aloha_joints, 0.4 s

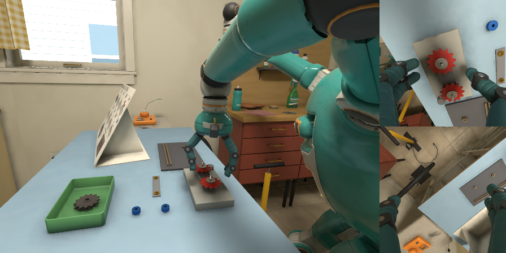R joints 135 64 -67 87 115 -115 -29, 478 -167 341, 0 0 -100, 0 100 0, 126, tips 0 -75 146, 12 74 147, -12 74 147. L joints 136 96 -112 131 -78 75 73, 388 290 91, 1 0 -100, 96 28 1, 71, tips 0 45 146, 12 -43 147, -12 -43 147. Torso joints 401. Base. Camera 253 725 318, 40 -88 -26, -91 -42 3
[2.377, 1.683, -1.947, 2.282, -1.362, 1.302, 1.265, 0.56, 0.000, 0.045, 0.146, 0.012, -0.043, 0.147, -0.012, -0.043, 0.147, 2.353, 1.112, -1.174, 1.512, 2.016, -2.000, -0.510, 1.00, 0.000, -0.075, 0.146, 0.012, 0.074, 0.147, -0.012, 0.074, 0.147, 0.401, 0.000, 0.000, 0.000]

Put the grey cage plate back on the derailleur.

[2.376, 1.683, -1.947, 2.283, -1.363, 1.301, 1.266, 1.00, 0.000, 0.075, 0.146, 0.012, -0.074, 0.147, -0.012, -0.074, 0.147, 2.353, 1.112, -1.174, 1.512, 2.016, -2.000, -0.510, 1.00, 0.000, -0.075, 0.146, 0.012, 0.074, 0.147, -0.012, 0.074, 0.147, 0.401, 0.000, 0.000, 0.000]
